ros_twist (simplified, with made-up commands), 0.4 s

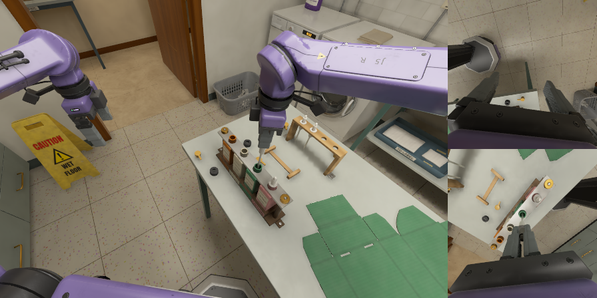R 466 -48 272, 0 0 -100, -100 -1 0, 11. L 465 402 256, 0 0 -100, 95 31 0, 93. Base. Camera 125 10 649, 62 8 -78, 13 -99 0

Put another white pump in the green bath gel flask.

right_twist: {linear: {x: -0.001, y: -0.001, z: -0.129}, angular: {x: 0.00, y: 0.00, z: 0.00}}
right_gripper: {position: 0.000}
left_twist: {linear: {x: 0.000, y: 0.000, z: 0.000}, angular: {x: 0.00, y: 0.00, z: 0.00}}
left_gripper: {position: 0.093}
cmd_vel: {linear: {x: 0.000, y: 0.000}, angular: {z: 0.000}}
